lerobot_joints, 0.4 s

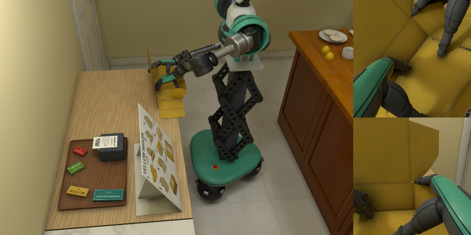R joints -15 16 -18 106 -8 -11 61, 453 -88 917, 51 58 -63, 86 -29 42, 96, tips 19 -12 123, 24 110 123, 4 106 126, -13 107 122, -28 105 102. L joints 82 32 -123 111 21 -54 94, 401 32 895, 2 1 -100, -94 34 -2, 96, tips 15 11 122, 21 -106 124, 3 -111 125, -13 -107 121, -28 -104 102. Torso joints 397. Base. Camera 501 1681 2126, -7 -75 -66, -100 9 0
{"right_j1.pos": -15.3, "right_j2.pos": 16.0, "right_j3.pos": -17.7, "right_j4.pos": 105.8, "right_j5.pos": -8.4, "right_j6.pos": -10.8, "right_j7.pos": 61.1, "right_grip.pos": 100, "right_thumb_x.pos": 19.3, "right_thumb_y.pos": -11.9, "right_thumb_z.pos": 123.3, "right_index_x.pos": 23.6, "right_index_y.pos": 109.7, "right_index_z.pos": 122.6, "right_middle_x.pos": 3.9, "right_middle_y.pos": 106.1, "right_middle_z.pos": 125.6, "right_ring_x.pos": -12.5, "right_ring_y.pos": 107.0, "right_ring_z.pos": 121.5, "right_little_x.pos": -28.2, "right_little_y.pos": 104.6, "right_little_z.pos": 102.1, "left_j1.pos": 81.7, "left_j2.pos": 32.1, "left_j3.pos": -122.6, "left_j4.pos": 111.2, "left_j5.pos": 20.9, "left_j6.pos": -53.7, "left_j7.pos": 94.3, "left_grip.pos": 100, "left_thumb_x.pos": 15.2, "left_thumb_y.pos": 10.6, "left_thumb_z.pos": 121.8, "left_index_x.pos": 21.0, "left_index_y.pos": -105.9, "left_index_z.pos": 124.1, "left_middle_x.pos": 3.3, "left_middle_y.pos": -111.2, "left_middle_z.pos": 124.6, "left_ring_x.pos": -12.5, "left_ring_y.pos": -107.2, "left_ring_z.pos": 121.5, "left_little_x.pos": -27.7, "left_little_y.pos": -104.0, "left_little_z.pos": 102.4, "t1.pos": 396.7, "forward.pos": 0.0, "left.pos": 0.0, "turn_left.pos": 0.0}

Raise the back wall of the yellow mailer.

{"right_j1.pos": -15.1, "right_j2.pos": 14.1, "right_j3.pos": -17.7, "right_j4.pos": 102.9, "right_j5.pos": -10.0, "right_j6.pos": -9.0, "right_j7.pos": 60.1, "right_grip.pos": 94, "right_thumb_x.pos": 12.8, "right_thumb_y.pos": -12.8, "right_thumb_z.pos": 123.4, "right_index_x.pos": 23.4, "right_index_y.pos": 95.3, "right_index_z.pos": 127.5, "right_middle_x.pos": 3.9, "right_middle_y.pos": 105.5, "right_middle_z.pos": 125.5, "right_ring_x.pos": -12.6, "right_ring_y.pos": 106.7, "right_ring_z.pos": 121.6, "right_little_x.pos": -28.2, "right_little_y.pos": 104.3, "right_little_z.pos": 102.2, "left_j1.pos": 80.9, "left_j2.pos": 31.7, "left_j3.pos": -123.0, "left_j4.pos": 109.9, "left_j5.pos": 21.4, "left_j6.pos": -52.4, "left_j7.pos": 94.1, "left_grip.pos": 93, "left_thumb_x.pos": 17.9, "left_thumb_y.pos": 8.1, "left_thumb_z.pos": 122.6, "left_index_x.pos": 21.0, "left_index_y.pos": -106.0, "left_index_z.pos": 123.7, "left_middle_x.pos": 6.6, "left_middle_y.pos": -99.2, "left_middle_z.pos": 126.7, "left_ring_x.pos": -12.4, "left_ring_y.pos": -106.4, "left_ring_z.pos": 121.2, "left_little_x.pos": -28.5, "left_little_y.pos": -104.4, "left_little_z.pos": 102.1, "t1.pos": 395.7, "forward.pos": 0.0, "left.pos": 0.0, "turn_left.pos": 0.0}
